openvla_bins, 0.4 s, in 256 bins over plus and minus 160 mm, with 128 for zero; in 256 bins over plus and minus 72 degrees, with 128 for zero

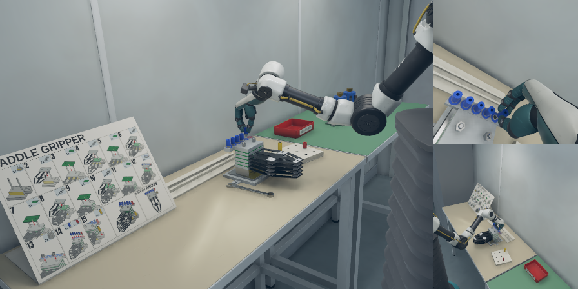R 102 -56 1331, 5 93 36, -66 -24 72, 4, tips 14 37 123, 24 56 125, 6 57 125, -10 43 56, -22 42 51. Base. Camera 1394, -7 -94 -33

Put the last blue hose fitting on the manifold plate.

128 130 128 129 126 130 1 128 128 128 128 128 128 128 128 128 128 128 128 128 128 128 128 128 128
